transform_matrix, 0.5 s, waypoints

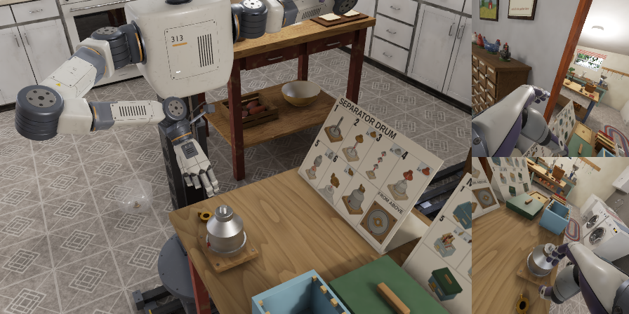R 410 -101 174, 2 17 -98, 100 -4 2, 49, tips 15 15 124, 24 79 126, 6 79 126, -10 40 66, -21 39 59. L 389 330 614, 78 -35 -53, -53 -81 -24, 96, tips 15 12 123, 21 -106 124, 4 -106 125, -13 -107 122, -28 -104 102. Camera 1282 -403 913, -74 33 -58, 44 90 -5
right matrix: 0.036 0.999 0.023 0.410 0.984 -0.039 0.172 -0.101 0.173 0.016 -0.985 0.174; gripper: 0.049; thumb: 0.015 0.015 0.124; index: 0.024 0.079 0.126; middle: 0.006 0.079 0.126; ring: -0.010 0.040 0.066; little: -0.021 0.039 0.059
left matrix: 0.345 -0.528 0.776 0.389 -0.465 -0.814 -0.347 0.330 0.815 -0.241 -0.527 0.614; gripper: 0.096; thumb: 0.015 0.012 0.123; index: 0.021 -0.106 0.124; middle: 0.004 -0.106 0.125; ring: -0.013 -0.107 0.122; little: -0.028 -0.104 0.102

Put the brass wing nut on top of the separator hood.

right matrix: 0.363 0.932 0.024 0.360 0.932 -0.363 0.017 -0.099 0.025 0.016 -1.000 0.080; gripper: 0.050; index: 0.024 0.079 0.125
left matrix: 0.345 -0.528 0.776 0.390 -0.465 -0.814 -0.348 0.330 0.815 -0.241 -0.527 0.613
